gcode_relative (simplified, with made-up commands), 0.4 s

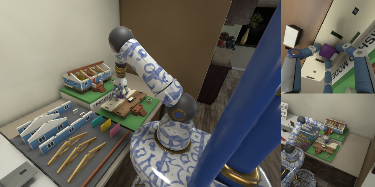R 508 -226 62, 3 0 -100, 100 0 3, 48, tips 0 -32 147, 27 16 146, -28 16 147. Base. Camera 27 415 558, 38 -77 -51, -88 -48 7

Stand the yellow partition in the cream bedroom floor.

G91 G1 X-13.8 Y43.4 Z41.6
